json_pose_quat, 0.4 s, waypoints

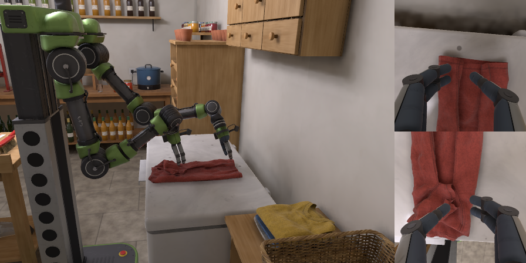R 470 -92 949, 22 0 -97, 19 -98 4, 34, tips 0 -26 145, 12 25 146, -12 25 146. L 725 -8 926, 33 4 -94, 1 -100 -4, 32, tips 0 25 145, 12 -24 147, -12 -24 147. Base. Camera 374 -1263 1484, 14 94 -32, 99 -15 1
{"right": {"position": [0.470, -0.092, 0.949], "rotation": [0.011, 0.989, 0.096, 0.112], "gripper": 0.034, "thumb": [0.000, -0.026, 0.145], "index": [0.012, 0.025, 0.146], "middle": [-0.012, 0.025, 0.146]}, "left": {"position": [0.725, -0.008, 0.926], "rotation": [0.022, -0.986, -0.001, -0.166], "gripper": 0.032, "thumb": [0.000, 0.025, 0.145], "index": [0.012, -0.024, 0.147], "middle": [-0.012, -0.024, 0.147]}, "base": [0.000, 0.000, 0.000]}

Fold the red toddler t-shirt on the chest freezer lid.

{"right": {"position": [0.469, -0.053, 0.912], "rotation": [0.005, 0.996, 0.028, 0.080], "thumb": [0.000, -0.027, 0.146], "middle": [-0.012, 0.026, 0.147]}, "left": {"position": [0.668, 0.035, 0.948], "rotation": [0.001, -0.991, -0.043, -0.127], "thumb": [0.000, 0.025, 0.146], "index": [0.012, -0.025, 0.146]}}
